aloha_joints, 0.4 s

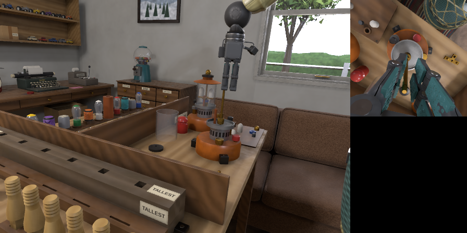R joints 169 -5 18 116 2 -52 167, 584 -41 256, 1 0 -100, -52 86 0, 18. Torso joints 507. Camera 170 702 358, 64 -72 -27, -73 -68 5
[2.957, -0.082, 0.317, 2.024, 0.026, -0.907, 2.909, 0.16, 0.507]

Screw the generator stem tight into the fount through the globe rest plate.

[2.842, 0.149, 0.480, 1.999, -0.311, -0.960, 2.290, 0.16, 0.507]
